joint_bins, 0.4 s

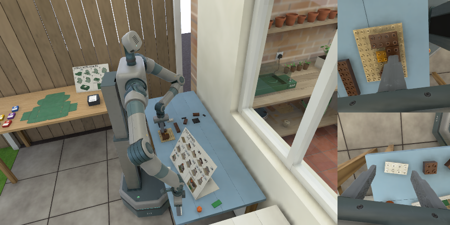R joints 48 86 -109 97 -107 30 25, 268 -640 58, 0 0 -100, 7 100 0, 82. L joints 52 20 -127 129 31 -82 46, 205 81 64, 0 0 -100, -99 -17 0, 0. Torso joints 888. Base. Camera 238 -1368 1358, 2 80 -60, 99 -7 -7

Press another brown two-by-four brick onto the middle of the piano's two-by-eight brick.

128 128 128 128 128 128 128 163 128 127 126 124 127 132 128 3 128 128 128 128
